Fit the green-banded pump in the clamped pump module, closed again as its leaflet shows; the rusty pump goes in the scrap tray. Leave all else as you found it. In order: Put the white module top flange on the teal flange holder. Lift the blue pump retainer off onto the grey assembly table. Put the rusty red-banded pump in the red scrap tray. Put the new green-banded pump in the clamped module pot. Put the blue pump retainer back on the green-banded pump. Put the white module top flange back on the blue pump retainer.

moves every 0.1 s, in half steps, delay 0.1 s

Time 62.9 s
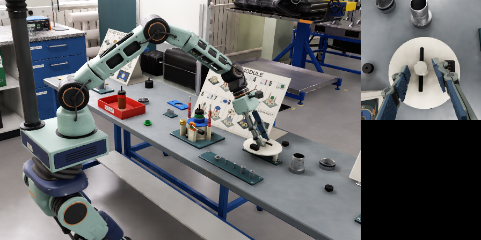C523 R589662589545585471445500416047e485559589

hold
R500500500500500500460
R500500500500500500460
R500500500500500500460
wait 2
R500500500500500500460
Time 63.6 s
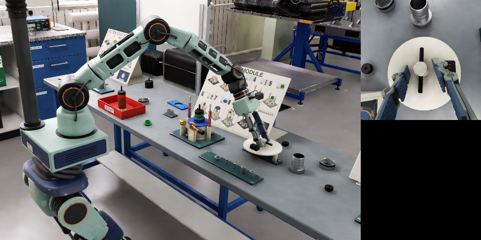C523 R590663589545585471445500416046e485559589

R500500500500500500463
hold
hold
hold
R500496500
R500480500
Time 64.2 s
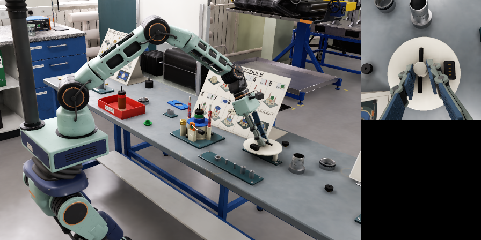C523 R590663589545585471445500416025e485559589

R500460500
R498448500
R500450502
R500462502
R500478500
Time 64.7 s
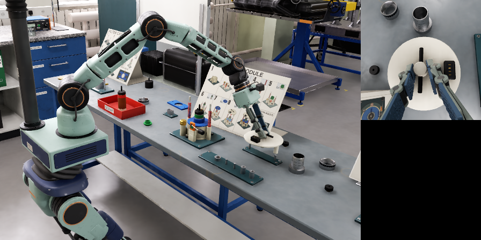C523 R590653589545585471446500416025e483555587

hold
hold
R500500500
hold
R500494500
R500476500
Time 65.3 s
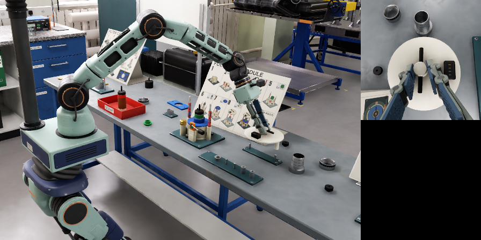C523 R590650589545585471445500416025e482554586

R498452500
R494424503
R489404508
R474398517
R460406525
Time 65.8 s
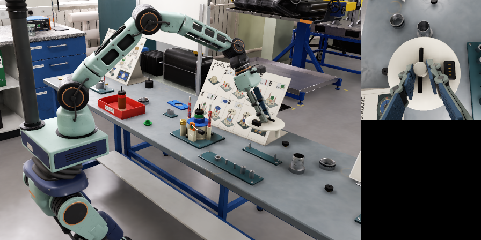C523 R588632590545585471445500416025e475546584

R442424539
R427440547
R418462553
R412478556
R410490556
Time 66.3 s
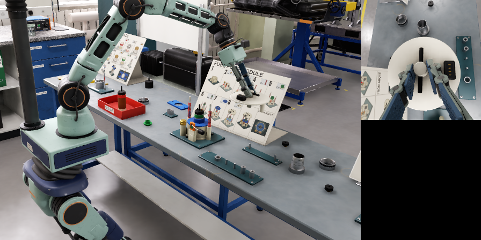C523 R569615602545584471446500416025e459535586

R409496558
R409500558
R412502556
R431502545
R451500533
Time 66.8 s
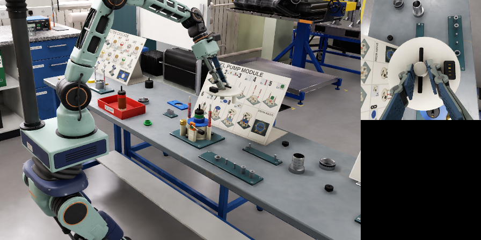C523 R547615616545584471446500416025e447530588

R471500519
R484500511
R493500505
hold
hold
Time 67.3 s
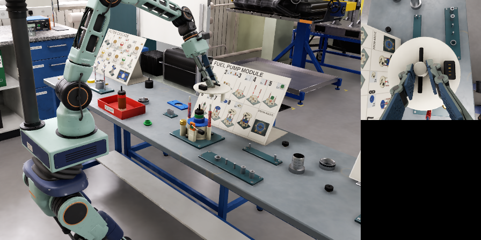C523 R539615622545585471445500416025e444529588

hold
R484500513
R466498528
R454498540
R452502539500502500500
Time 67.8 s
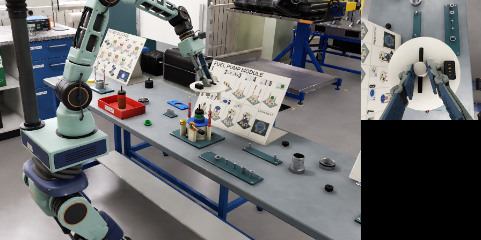C523 R534614626545585471445500416025e442528589

R464514529
R480524516
R493530507
R498532502e513504502
R500530500e514504500
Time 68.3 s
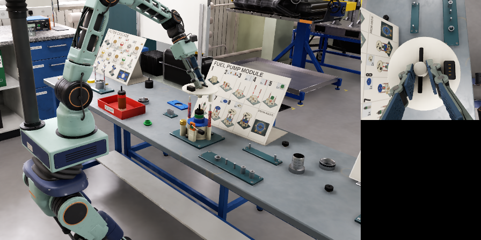C523 R528620631544585470445500417025e441529591

R502530498
R498530500
R498528500
R500522500
R500516500
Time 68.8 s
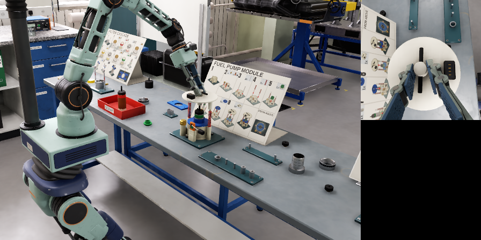C523 R528629631545585471445500417025e445530593

R498508500
hold
hold
R500502502500500500500
R500502500500500500525
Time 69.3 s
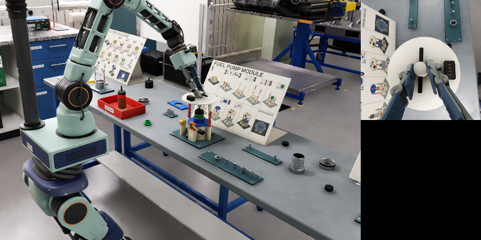C523 R528630631545585471445500417025e445530593

hold
R500502500
hold
hold
hold
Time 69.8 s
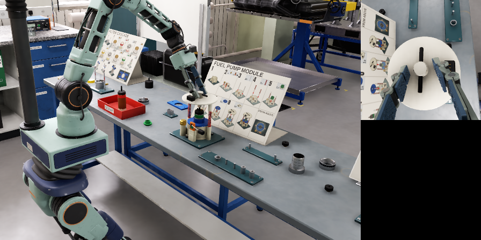C523 R528630631545584471445500417050e445530593

R500498500
R500482500
R498456502500500500509
R489430506
R482412511500500500522
R474406517
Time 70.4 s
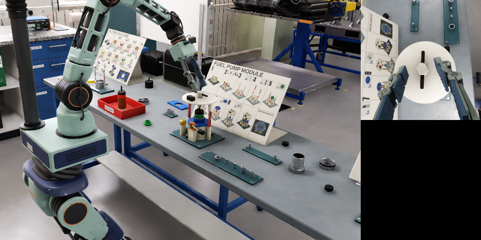C523 R526618632545585471445500416061e442529591

R471408519500500500511
R474430517
R484450511498502500503
R491470506
R495484505500500500500
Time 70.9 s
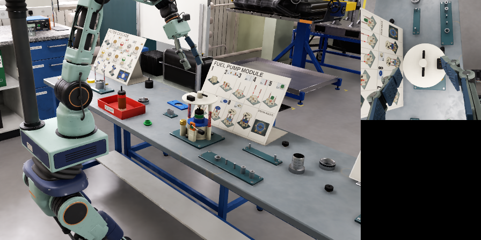C523 R520598636545585471445500417081e436526588

R498494502
R500498500
hold
hold
hold
